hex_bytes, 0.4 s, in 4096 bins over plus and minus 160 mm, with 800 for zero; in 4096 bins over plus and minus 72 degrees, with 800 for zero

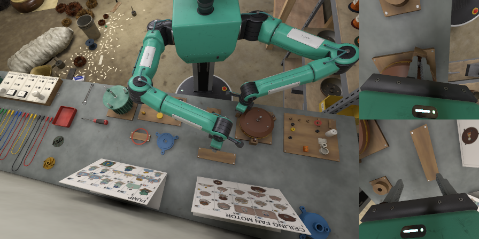R 89 877 230, 0 100 0, -38 0 -93, 80. L 242 957 436, 0 100 0, 53 0 85, 8. Base. Camera 1810, -11 92 38, 99 12 0

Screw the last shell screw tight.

8008008008008008004587E483F80080A7FCD3CF1F800800800
